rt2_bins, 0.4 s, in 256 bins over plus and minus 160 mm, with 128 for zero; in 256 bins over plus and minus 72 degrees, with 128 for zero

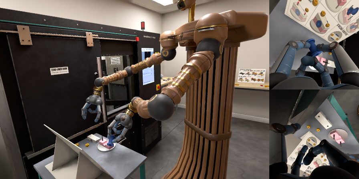R 776 -183 1048, 34 26 -90, -60 80 0, 129, tips 0 -74 179, -26 0 113, 0 75 179, -49 0 179. L 633 56 983, 67 19 -72, 66 29 70, 25, tips 0 24 178, 32 0 179, 1 -20 179, 26 0 113. Base. Camera 665 937 1492, -22 -95 -22, -97 23 -5

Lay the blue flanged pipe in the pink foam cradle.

0 128 127 128 128 128 128 86 128 128 128 128 128 128 128 128 128 128 128 128 134 89 129 170 157 96 242 128 128 128 128 128 128 128 128 128 128 128 128 128 128 128
